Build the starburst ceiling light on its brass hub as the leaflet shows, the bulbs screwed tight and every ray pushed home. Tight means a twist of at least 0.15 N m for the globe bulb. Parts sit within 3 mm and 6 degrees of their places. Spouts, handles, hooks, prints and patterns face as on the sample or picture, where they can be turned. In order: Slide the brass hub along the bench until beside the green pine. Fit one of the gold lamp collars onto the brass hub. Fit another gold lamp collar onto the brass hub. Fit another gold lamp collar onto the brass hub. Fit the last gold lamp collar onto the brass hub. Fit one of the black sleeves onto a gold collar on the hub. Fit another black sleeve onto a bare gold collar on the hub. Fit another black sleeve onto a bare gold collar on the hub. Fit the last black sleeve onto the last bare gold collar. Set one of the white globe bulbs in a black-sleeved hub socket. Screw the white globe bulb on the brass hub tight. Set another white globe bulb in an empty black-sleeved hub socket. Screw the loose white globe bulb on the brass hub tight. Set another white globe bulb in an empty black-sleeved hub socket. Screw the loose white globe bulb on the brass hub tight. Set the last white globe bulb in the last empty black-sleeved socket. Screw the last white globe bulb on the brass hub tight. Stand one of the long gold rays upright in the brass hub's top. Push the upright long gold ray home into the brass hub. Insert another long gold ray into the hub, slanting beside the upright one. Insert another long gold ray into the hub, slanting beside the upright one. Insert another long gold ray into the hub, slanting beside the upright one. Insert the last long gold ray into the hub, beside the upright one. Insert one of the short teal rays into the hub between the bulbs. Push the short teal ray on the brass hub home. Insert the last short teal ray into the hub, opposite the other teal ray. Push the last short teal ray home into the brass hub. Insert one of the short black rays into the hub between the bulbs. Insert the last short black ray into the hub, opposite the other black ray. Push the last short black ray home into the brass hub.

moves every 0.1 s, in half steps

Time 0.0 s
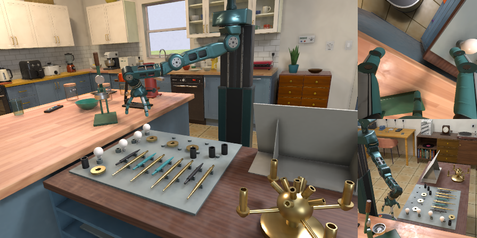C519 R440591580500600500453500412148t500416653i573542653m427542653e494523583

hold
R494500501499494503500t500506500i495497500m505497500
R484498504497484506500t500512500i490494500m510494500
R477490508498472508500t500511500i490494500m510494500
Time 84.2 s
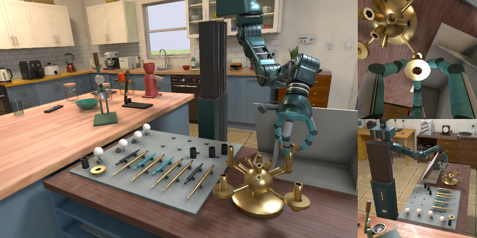C519 R584579415500600500563500578051t500466652i529517652m471517652e594535493

R501518502i472486487m527486488
R500522500i472486487m527486488
R500526500i472486487m527486488
R500534500i472486487m527486488
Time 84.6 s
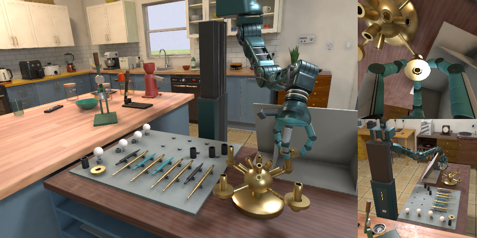C519 R584583415501600500563500578051t500466652i529517652m471517652e594537494

R501542502i472486487m527486488
R501544502i472486487m527486488
R500538500498500501500i472486487m527486488
R500528500i472486487m527486488
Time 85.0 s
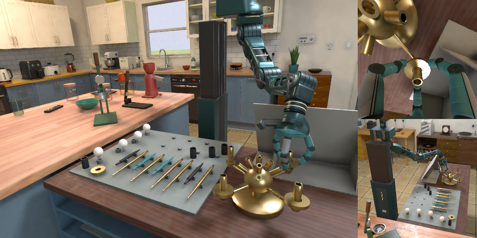C519 R584592415500600499563500578051t500466652i529517652m471517652e594538495

R500520500i472486487m527486488
R500510500i472486487m527486488
Ri472486487m527486488
Ri472486487m527486488
Ri472486487m527486488
Rt500517494i477489491m522489491
Rt500507498i491496497m509496497
Rt500499500i501500500m499500500
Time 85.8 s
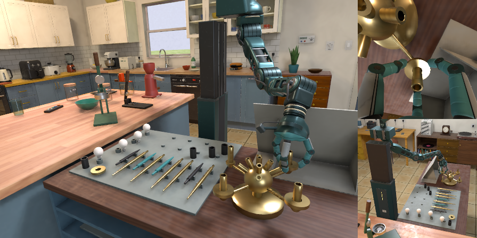C519 R584594415500600499563500578051t500466652i529517652m471517652e594539495

Rt500499500
R502498499t500499500i501501500m499501500
R502486499t500498500i501501500m499501500
R500468500t500495500i505503500m496502500
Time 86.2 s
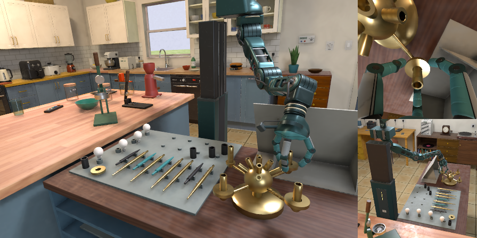C519 R585592415500600499563500578057t500463652i532518652m468518652e594539495

R500444500t500490500i510506500m492505500
R501424502t500492500i508504500
R503404503500496500500
R509392505501492502500
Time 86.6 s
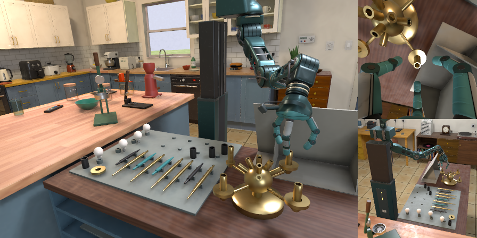C519 R585575415500600499561501579075t500454652i540523652m461523652e594536494

R514388511500488504500
R519390518501486506500
R528394527500482504500
R536398532498478505500
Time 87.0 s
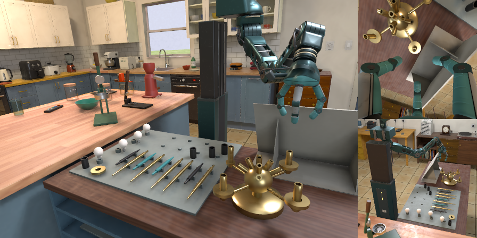C519 R590552419497600497552504585075t500454652i540523652m461523652e597532491

R553422540495472504500
R573446544492468501500
R593482539493464499500
R605504529495464498500
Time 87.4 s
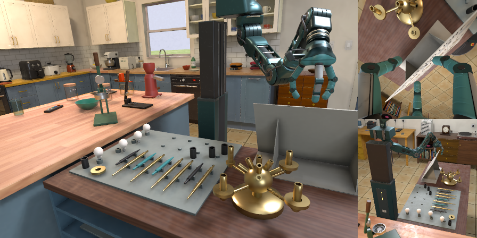C519 R603543427496600491533509594075t500454652i540523652m461523652e604534493

R610506516499464498500
R613494506504464498500
R611484507506468499500
R608478515507472501500
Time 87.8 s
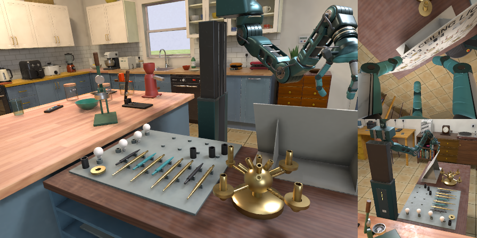C519 R627542429499600492508508599075t500454652i540523652m461523652e615533495

R605482529507474501500
R606486540504474500500
R605490547502476499500
R604492550502476499500
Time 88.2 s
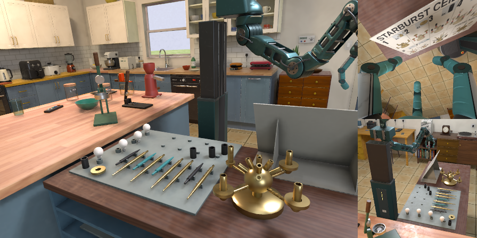C519 R652539438499600496487504599075t500454652i540523652m461523652e627529498

R603494548502476499500
R602492546504476500500
R603490543504476500500
R603490543504474498500
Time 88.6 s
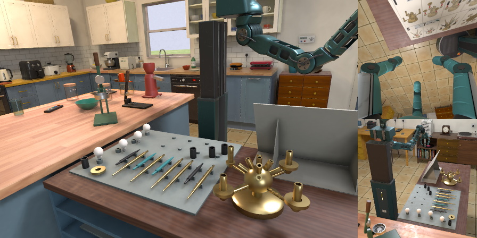C519 R674537448499600498470502595075t500454652i540523652m461523652e639526503

R602492546502474499500
R601490549502474499500
R597492548502476499500
R589494545502478499500
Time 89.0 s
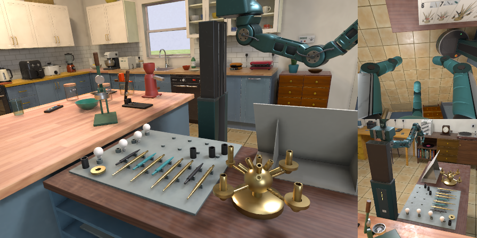C519 R695535458499600500453500588075t500454652i540523652m461523652e649520509

R569494537502482499500
R549496526501486497500
R525498513501492497500
hold
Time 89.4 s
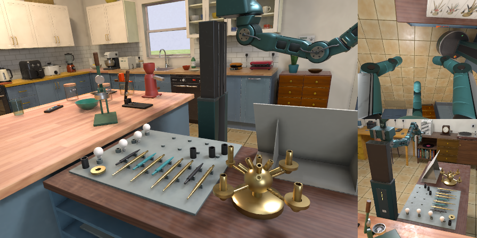C519 R704535463500600500445500584075t500454652i540523652m461523652e654516513

hold
hold
R500500500
B495500493
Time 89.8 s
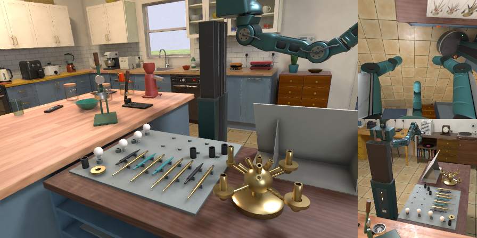C519 R704535463500600501445500584075t500454652i540523652m461523652e654516513

B487500481
R496498500 B476501464
B467502449
R485492501 B459502438
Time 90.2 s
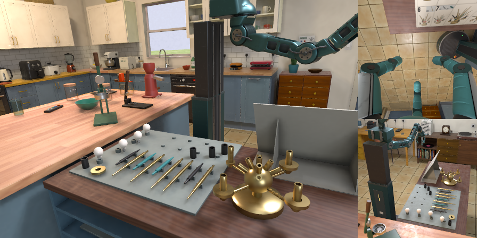C519 R681535454500600501455500589075t500454652i540523652m461523652e641516510

B454503432
R497498502 B450503427
B449504424
B450504426
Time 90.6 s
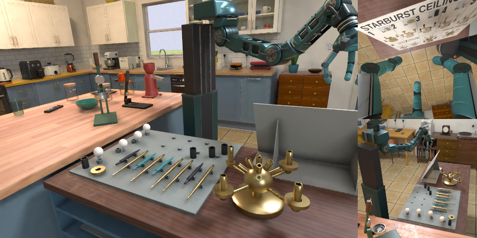C519 R634535447501600500475500597075t500454652i540523652m461523652e608516510

B454503432
B460503442
B467502451
R507502498 B475502464
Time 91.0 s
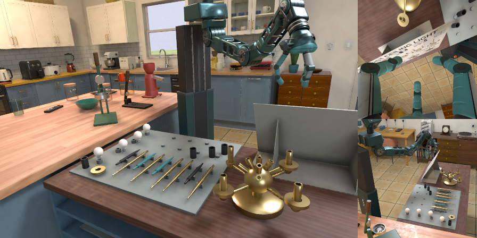C519 R597534448501600500492500600075t500454652i540523652m461523652e581516515

R510504497 B485501481
R510504497 B495501493
R510504497 B501501494
B503501484
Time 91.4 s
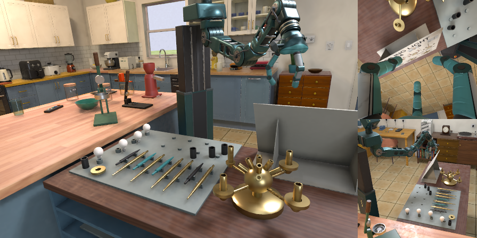C519 R593535448501600500495500600075t500454652i540523652m461523652e576516517

B503501472
R493498500 B503501462
B504501454
R494498501 B505501446
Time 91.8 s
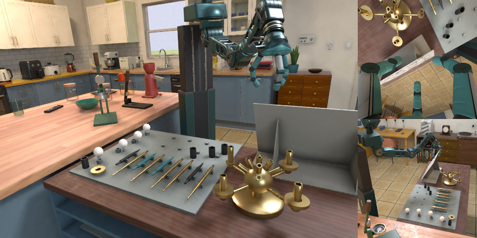C519 R574534442501600500506500600075t500454652i540523652m461523652e566516512

B505500439
R501502498 B506500433
R498500499 B507500428
B507500423
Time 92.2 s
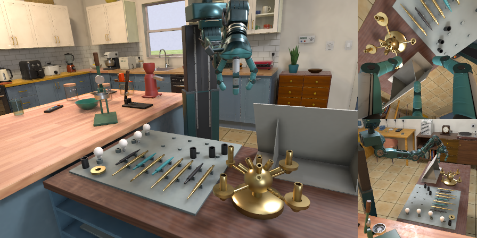C519 R541535436501600500526500597075t500454652i540523652m461523652e548516507

B507500418
R498500501 B508500415
B508500414
B508500414
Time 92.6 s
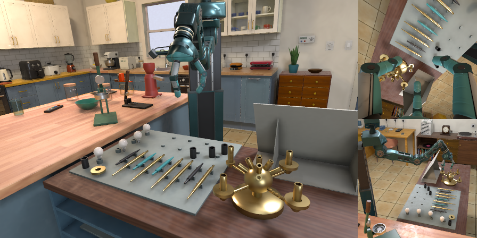C519 R505535437501600500545500589075t500454652i540523652m461523652e524516505

B508500415
B508500417
B507500421
B507500426
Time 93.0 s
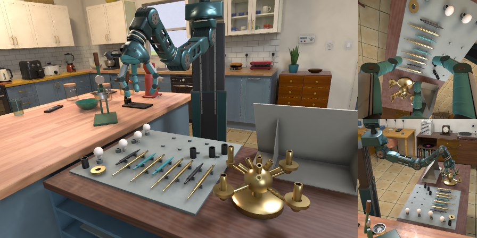C519 R466535448501600500565500576075t500454652i540523652m461523652e500516509

B507500432
B506500437
B505500445
R502500499 B505501454
